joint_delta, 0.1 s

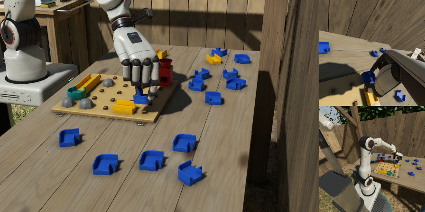R joints 18 9 113 -42 32 43, 614 -223 80, 1 -1 -100, 73 -68 1, 29, tips 22 32 176, 22 100 178, 9 64 89, -14 61 80, -31 59 73. Torso joints 388. Base. Camera 971 -1284 545, -26 87 -42, 96 28 -1

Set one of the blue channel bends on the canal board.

R504507509500478504485t501510498i502490498m500500500r500500500l501500500 B500500500
